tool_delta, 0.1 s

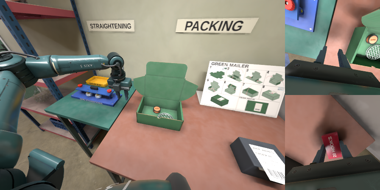R 629 427 11, 6 100 4, 57 -1 -82, 44. L -112 327 432, 2 100 10, 97 0 -24, 36. Base. Camera 453, 0 59 81, 100 0 0

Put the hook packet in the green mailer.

R498488462500500499499 L500500500 B500500500
